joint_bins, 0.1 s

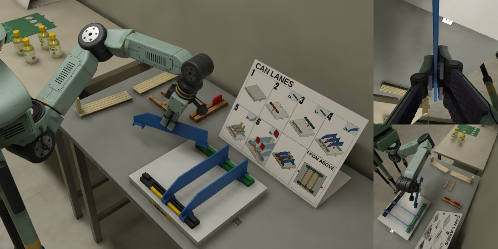R joints -19 120 86 95 55 113 -11, 600 -190 147, -14 36 -92, -92 -39 -1, 3. Torso joints 586. Base. Camera -15 -959 966, 51 57 -64, 75 -66 1

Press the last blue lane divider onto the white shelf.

130 129 131 125 123 125 114 0 128 128 128 128
